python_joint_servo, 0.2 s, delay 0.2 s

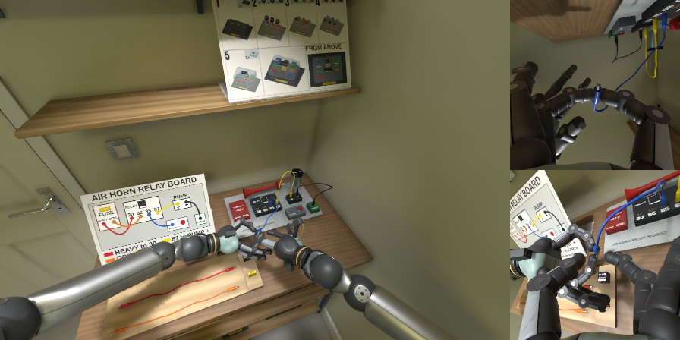R joints -11 40 -26 123 -4 -25 151, 518 -123 183, 80 46 -39, 27 -85 -46, 24, tips 0 -22 145, 23 99 133, 0 20 147, -23 102 129. L joints 48 31 -85 86 -7 14 -56, 547 -98 150, 24 -93 -28, 96 17 24, 4, tips 0 14 129, 23 -78 145, 0 -8 131, -23 -78 145. Torso joints 905. Base. Camera 138 -16 792, 75 -14 -64, -18 -98 0
right.servo_j([-0.194, 0.703, -0.458, 2.142, -0.073, -0.443, 2.639])
right.gripper.move(0.024)
right.move_thumb(0.000, -0.022, 0.145)
right.move_index(0.023, 0.099, 0.133)
right.move_middle(0.000, 0.020, 0.147)
right.move_ring(-0.023, 0.102, 0.129)
left.servo_j([0.832, 0.550, -1.491, 1.494, -0.130, 0.249, -0.980])
left.gripper.move(0.004)
left.move_thumb(0.000, 0.014, 0.129)
left.move_index(0.023, -0.078, 0.145)
left.move_middle(0.000, -0.008, 0.131)
left.move_ring(-0.023, -0.078, 0.145)
torso.move(0.905)
base.move(0.000, 0.000, 0.000)

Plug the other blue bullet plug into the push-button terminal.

right.servo_j([-0.187, 0.690, -0.462, 2.129, -0.070, -0.438, 2.636])
right.move_index(0.023, 0.103, 0.129)
right.move_ring(-0.023, 0.103, 0.129)
left.servo_j([0.833, 0.547, -1.491, 1.490, -0.130, 0.251, -0.981])
left.gripper.move(0.000)
left.move_thumb(0.000, 0.010, 0.127)
left.move_middle(0.000, 0.000, 0.126)
base.move(0.000, 0.000, -0.001)
